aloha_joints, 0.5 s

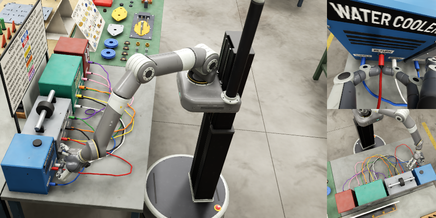R joints -33 71 5 77 104 -42 37, 730 319 81, 63 -20 -75, -15 -98 13, 2, tips 0 -15 158, 30 117 163, 0 11 160, -30 117 164. Torso joints 921. Base. Camera 467 1416 1490, -13 -73 -67, -99 9 9
[-0.583, 1.231, 0.096, 1.350, 1.816, -0.740, 0.646, 0.01, 0.000, -0.015, 0.158, 0.030, 0.117, 0.163, 0.000, 0.011, 0.160, -0.030, 0.117, 0.164, 0.921, 0.000, 0.000, 0.000]

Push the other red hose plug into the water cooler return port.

[-0.559, 1.250, 0.101, 1.305, 1.828, -0.736, 0.601, 0.00, 0.000, -0.007, 0.155, 0.030, 0.114, 0.166, 0.000, -0.002, 0.154, -0.030, 0.114, 0.166, 0.921, 0.000, 0.000, 0.000]
